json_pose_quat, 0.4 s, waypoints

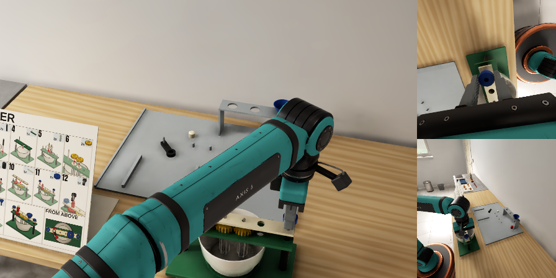R 504 -198 1036, 0 0 -100, -100 -10 0, 29. Base. Camera -219 -282 1801, 74 26 -62, 33 -94 0
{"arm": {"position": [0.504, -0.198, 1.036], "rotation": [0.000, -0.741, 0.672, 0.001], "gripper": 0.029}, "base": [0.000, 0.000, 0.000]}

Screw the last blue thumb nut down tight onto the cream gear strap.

{"arm": {"position": [0.503, -0.198, 1.030], "gripper": 0.024}}
